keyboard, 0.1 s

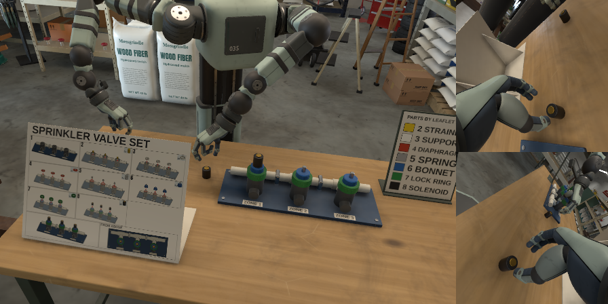R -347 623 976, 0 100 1, 95 0 -32, 42, tips 13 12 105, 20 66 106, 5 67 105, -8 33 55. L -39 620 843, -1 100 0, 92 1 39, 42, tips 13 -12 104, 20 -66 105, 5 -67 105, -8 -34 56. Base. Camera 707, 3 58 81, 100 -4 0

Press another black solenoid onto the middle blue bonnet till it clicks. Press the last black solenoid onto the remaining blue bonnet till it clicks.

-
